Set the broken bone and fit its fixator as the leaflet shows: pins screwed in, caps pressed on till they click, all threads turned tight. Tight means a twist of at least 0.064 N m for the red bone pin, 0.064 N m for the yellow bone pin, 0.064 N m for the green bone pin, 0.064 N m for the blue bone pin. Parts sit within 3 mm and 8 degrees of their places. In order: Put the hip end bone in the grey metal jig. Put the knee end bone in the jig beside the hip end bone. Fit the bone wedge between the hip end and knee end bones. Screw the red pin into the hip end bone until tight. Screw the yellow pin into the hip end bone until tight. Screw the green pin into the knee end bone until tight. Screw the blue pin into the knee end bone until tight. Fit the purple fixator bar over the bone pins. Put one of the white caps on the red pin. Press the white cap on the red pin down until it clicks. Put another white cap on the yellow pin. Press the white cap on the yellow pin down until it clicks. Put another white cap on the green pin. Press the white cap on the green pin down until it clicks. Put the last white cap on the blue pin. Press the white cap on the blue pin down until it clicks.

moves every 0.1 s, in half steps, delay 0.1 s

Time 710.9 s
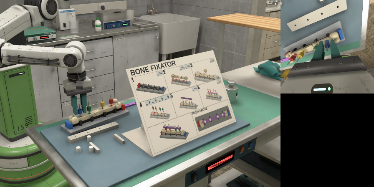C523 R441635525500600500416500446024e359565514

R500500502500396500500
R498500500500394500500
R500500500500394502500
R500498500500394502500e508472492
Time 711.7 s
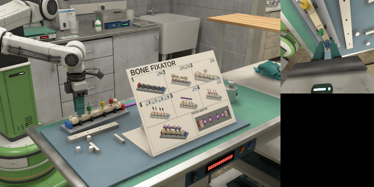C523 R440635524500600500552500415024e363552511

R500500502500400500476e508484498
R500500500500430502500
R500500500500462500500
R500500500500484500500
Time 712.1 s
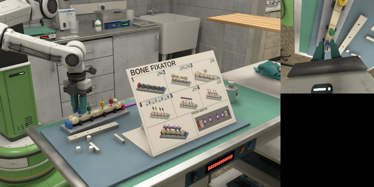C523 R441635525500600500593500462024e364548510

hold
hold
hold
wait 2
R500498500500546500500
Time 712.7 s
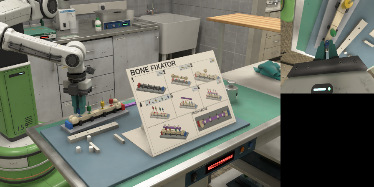C523 R440635525500600500596500473015e364547510

R500498500500592500500
R498500500500612500500
R500500500500614498500e486532508
R500500500500614498500
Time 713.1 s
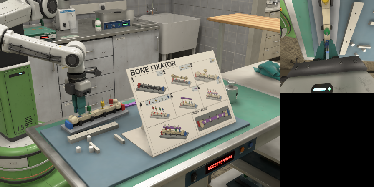C523 R440635524500600500569500427015e363550510

R500498502500614500500
R500498500500614500500e490532508
R498500500500612500500
R498500500500612500500
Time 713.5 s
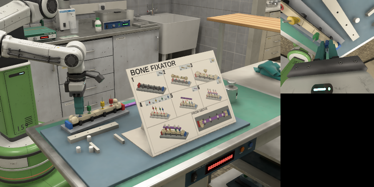C523 R441635524500600500492500400015e361557512

R500500502500614500500e492540512
R500500502500614500500
R500500502500614500500
R500500500500614500500
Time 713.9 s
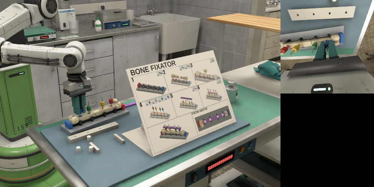C523 R440635524500600500421500439015e359566515

R500500500500614500500e494546516
R500500500500614500500
R500500502500614500500
R498500500500612500500
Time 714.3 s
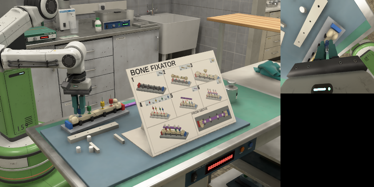C523 R441635524500600500402500518015e358575518

R500500500500610500500e500550524
R500500502500600500500
R500500502500586500500
R500500500500570500500
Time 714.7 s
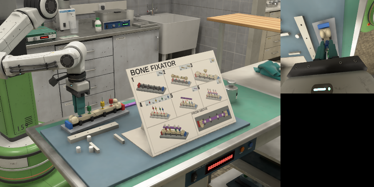C523 R440635525500600500443500582015e358584523

R500500500500554500500
R500500500500536500500
R500500500500522500500
R500500500500512500500
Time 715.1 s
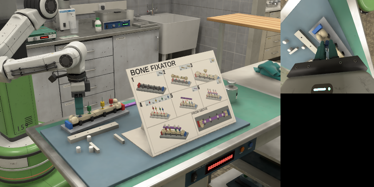C523 R440635525500600500481500598015e359589525

R500500500500506500500
R500500500500504500500
hold
hold
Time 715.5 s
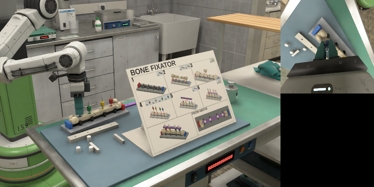C523 R440635524500600500486500599015e359590526

R500500500500500500512
hold
hold
hold
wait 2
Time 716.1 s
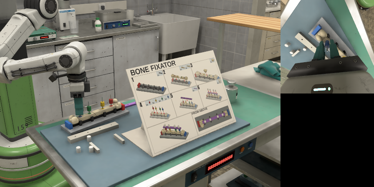C523 R440635524500600501487499599025e359590526

R500480502498500500507
R500446502
R508420500500488502500e518440458
R522410496500468506500e536390432
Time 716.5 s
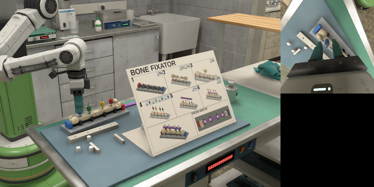C523 R441630525500600500487500599034e359588524

R542420494498448510500e560356422
R560442492494434512500e584370436
R570466492492428512500e596414457
R570482492492428512500
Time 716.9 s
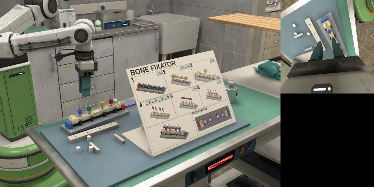C523 R449614523494600496454500589034e371562510

R568492490490428510500
R566496488488426508500
R564498488486426508500
R562498490486426506500
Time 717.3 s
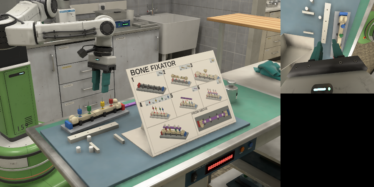C523 R463612521491598485415500552034e390553505

R562498492486426504500
R562498494486428500500
R562498496484428498500
R562498500484426498500
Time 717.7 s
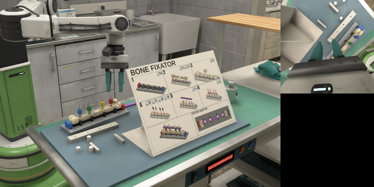C523 R477612519500596472400500500034e400547505

R562498508486426496500
R562498516488426494500
R560498524488426492500e500514500
R556496532488426490500e494522500
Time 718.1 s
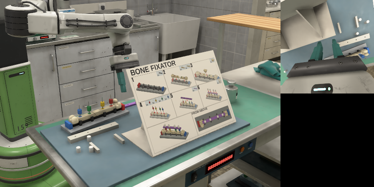C523 R490612520519592467414500448034e404544505

R550498540490428488500e490518500
R544498550492428486500e484510498
R536498560494426486500
R526498566496426486500
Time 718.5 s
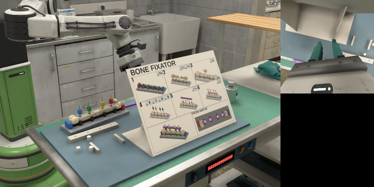C523 R501611529543588477453500412034e403547505

R516496572498426486500
R508498578500426486500
R502498586502426486500
R496498592506426486500
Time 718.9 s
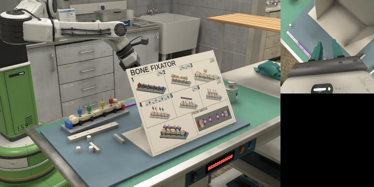C523 R506611544557582503506499400034e399550505

R489500604506432488500
R487504618506442490500
R485524620506460492500
R487556608504482496500
